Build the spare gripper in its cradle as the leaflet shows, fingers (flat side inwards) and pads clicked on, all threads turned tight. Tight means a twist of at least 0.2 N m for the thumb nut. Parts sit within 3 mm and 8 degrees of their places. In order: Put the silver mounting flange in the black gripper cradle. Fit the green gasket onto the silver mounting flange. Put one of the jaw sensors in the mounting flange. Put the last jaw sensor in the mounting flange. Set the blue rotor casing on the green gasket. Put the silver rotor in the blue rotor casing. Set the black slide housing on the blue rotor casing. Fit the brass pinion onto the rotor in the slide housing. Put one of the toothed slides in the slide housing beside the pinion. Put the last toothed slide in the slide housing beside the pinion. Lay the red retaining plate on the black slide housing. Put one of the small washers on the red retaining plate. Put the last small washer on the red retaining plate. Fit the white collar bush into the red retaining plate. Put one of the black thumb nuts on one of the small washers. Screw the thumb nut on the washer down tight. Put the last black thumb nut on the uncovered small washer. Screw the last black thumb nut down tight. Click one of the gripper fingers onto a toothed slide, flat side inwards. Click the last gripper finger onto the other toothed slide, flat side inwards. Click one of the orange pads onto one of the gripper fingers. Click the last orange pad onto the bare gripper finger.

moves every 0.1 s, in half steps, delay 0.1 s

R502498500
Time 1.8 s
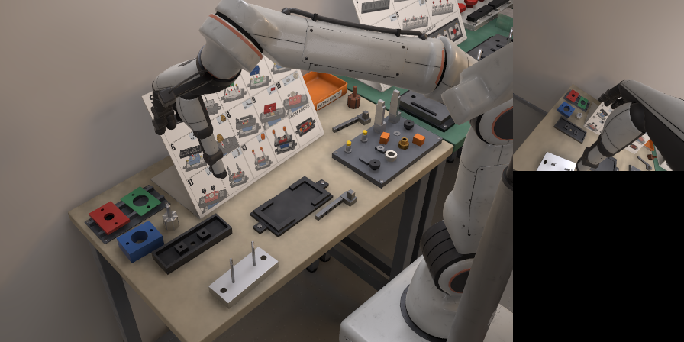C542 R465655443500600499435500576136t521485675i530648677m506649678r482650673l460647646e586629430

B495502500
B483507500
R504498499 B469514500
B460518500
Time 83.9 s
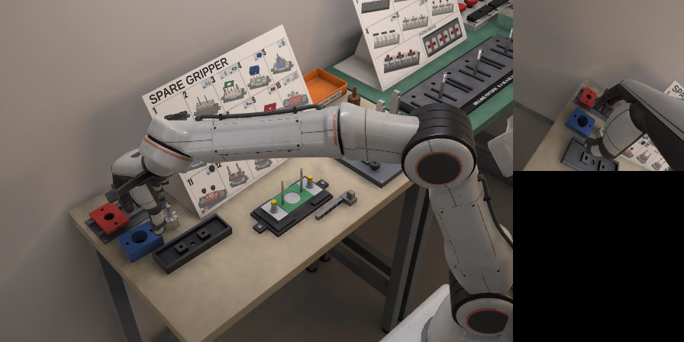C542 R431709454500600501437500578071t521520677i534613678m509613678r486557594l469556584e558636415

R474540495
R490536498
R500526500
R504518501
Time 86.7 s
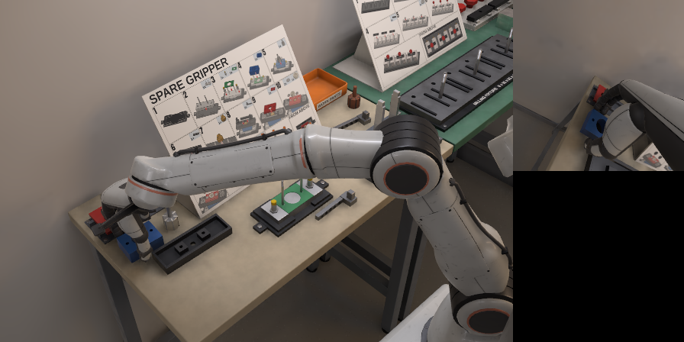C542 R424727453499600501438499578071t521520677i534613678m509613678r486557594l469556584e549641415

Rt500503500i500497500m500498500
Rt500505500i500495500m500496500
Rt500505500i500495500m500495500
Rt500504500i500495500m500495500
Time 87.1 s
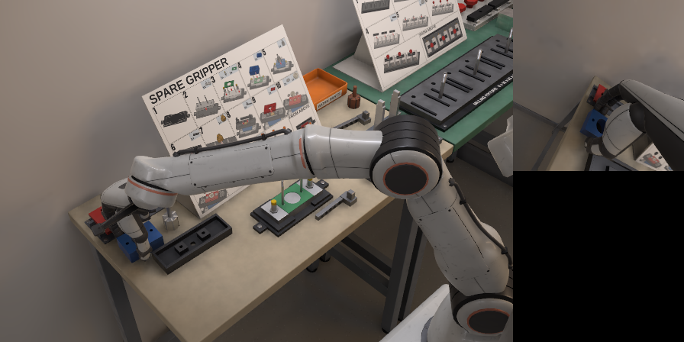C542 R424727453499600501438499578065t521523677i534610678m509610678r486557594l469556584e549641415

Rt500504500i500495500m500496500
Rt500504500i500495500m500496500
Rt500504500i500495500m500496500
Rt500499500i500499500m500496500
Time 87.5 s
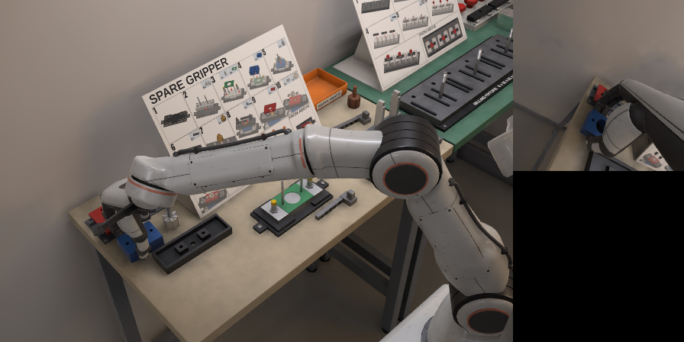C542 R424727453499600501438499578056t521527677i534604678m509604678r486557594l469556584e549641415

Rt500504500i500497500m500499500
Rt501514498i499493499m500495499r500501496l501500497
Rt502524495i499489498m500491497r500500496l501501496
Rt502526494i499488497m500489496r500500496
Rt502526494i499486497m499487496r500500496l501501496
Rr500500496
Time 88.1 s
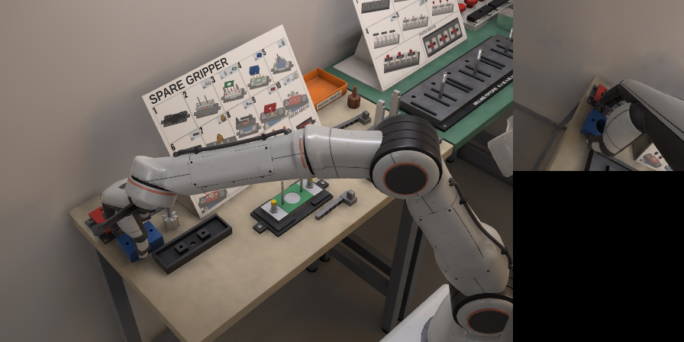C542 R424727453499600501438499578052t522529676i534603678m509603677r486557590l470556581e549641415

Rm499488497r500501496l501501497
Rr500501496l500501497
hold
Rr500501496l500501497
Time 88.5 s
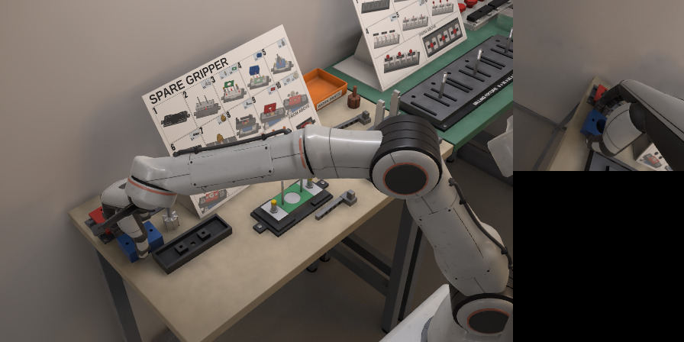C542 R424727453499600501438499578052t522529676i534603678m509603678r486558585l470558577e549641415

R502490500
R502484500i498486497r499501497l500501497
R502472500
R504462499r499502498
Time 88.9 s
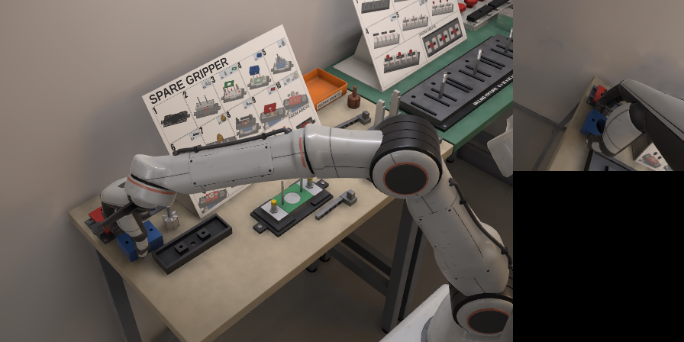C542 R424726453499600501438499578052t522529676i534603678m509603678r486559581l469559574e549641415

R504454499
R502452498
R502456500
R502466500
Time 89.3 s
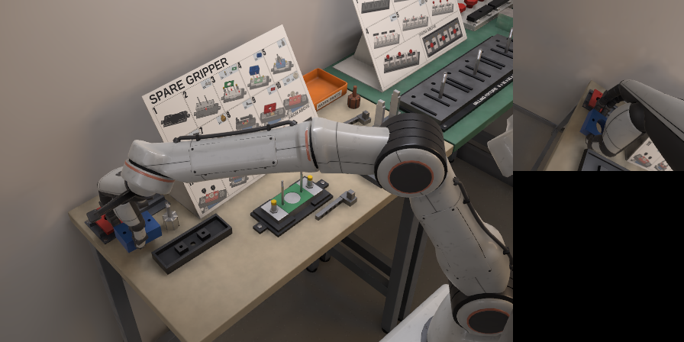C542 R424717453499600501438499578052t522529676i534603678m509603678r485560580l469559572e551640415

R502478500
hold
hold
hold
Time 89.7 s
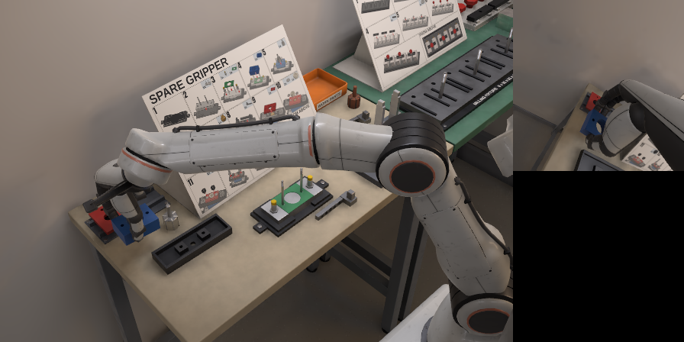C542 R424713453499600500438499578052t522529676i534603678m509603678r485560580l469559572e551640415

R504482501
R504466501
R506444501
R514434503
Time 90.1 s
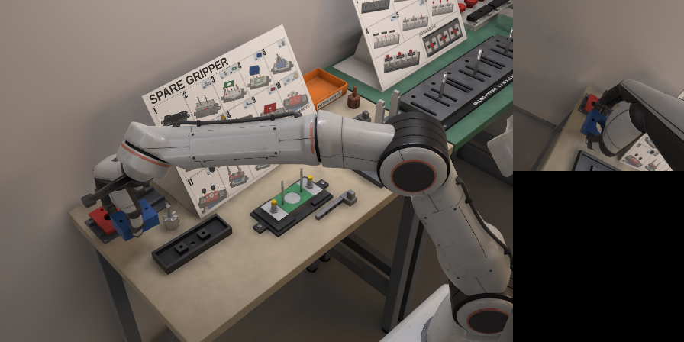C542 R424710453499600501438499578052t522529676i534603678m509603678r485560580l469559572e552639415

R540430512
R571440522
R592458528500498498500
R602476530
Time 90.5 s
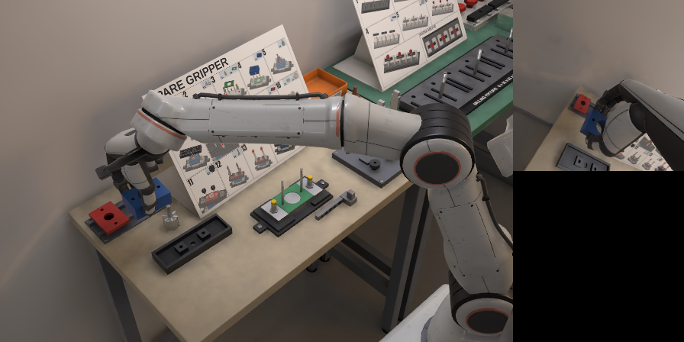C542 R435696457499600501438499578052t522529676i534603678m509603678r485560580l469559572e560636415

R606484533500498498500
R604484533500496498500
R606484533501498496500
R604486533501498496500
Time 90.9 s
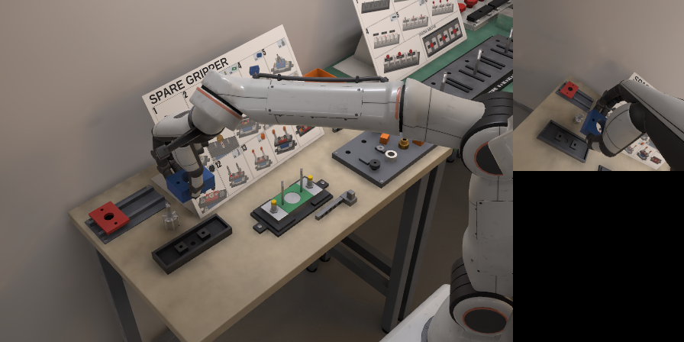C542 R457693463499600501436499577052t522529676i534603678m509603678r485560580l469559572e580630413

R606484533501498496500
R606484533501498496500
R604484533501498496500
R604484533501498496500
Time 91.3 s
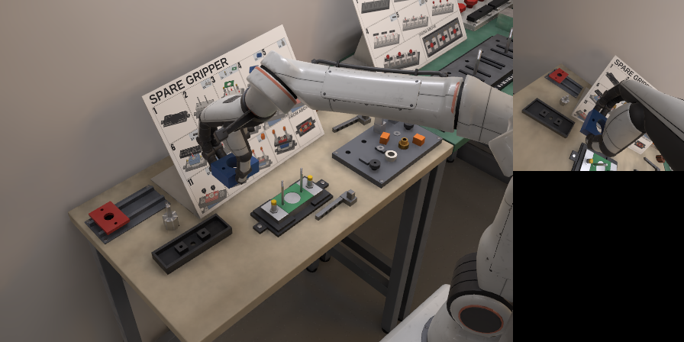C542 R480690471500600502434499575052t522529676i534603678m509603678r485560580l469559572e598629407

R600486532501498496500
R596490531
R578508526501498496500t501526494r500501499
R557526520
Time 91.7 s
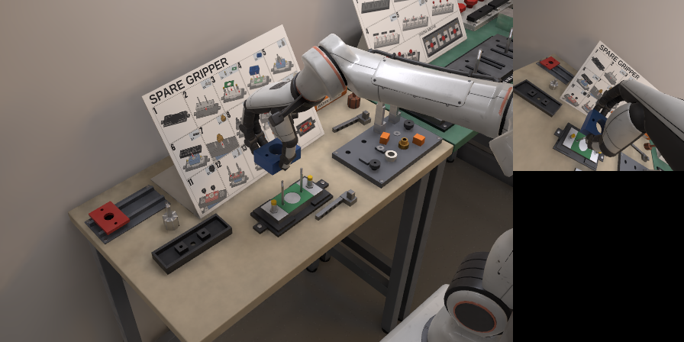C542 R499689476500600502433499574052t522529676i534603678m509603678r485560580l469559572e610631398

R534540513
R517540505
R506530501
R502518500
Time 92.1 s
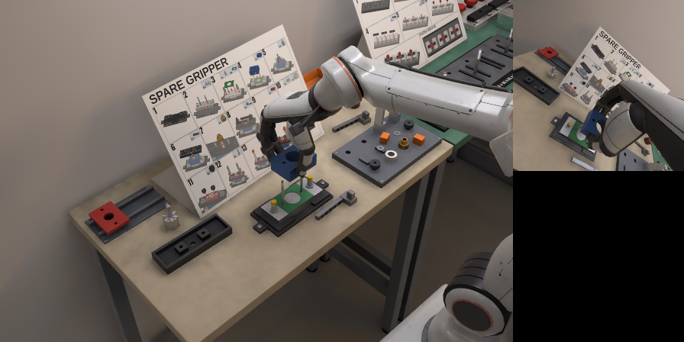C542 R507697479501600502433499574052t521529676i534603678m509603678r486561579l469559572e613632393

R500508500
hold
hold
hold
hold
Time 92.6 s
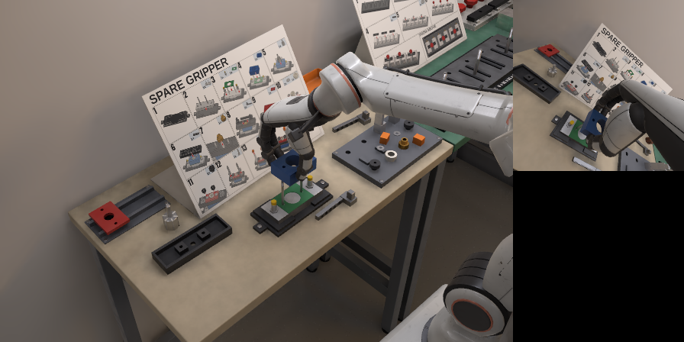C542 R507699479502600502433499574052t521529676i534603678m509603678r486561579l469559572e613632393

hold
R500498500
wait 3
R502500502
R500504502
R500508502
R500508502
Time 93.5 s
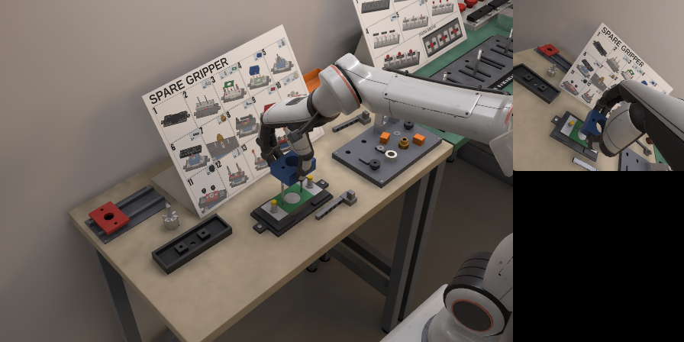C542 R507700479502600502433500574052t521529676i534603678m509603678r486561579l469559572e613632394

R500506502
R500504502
R500502500
R502502500
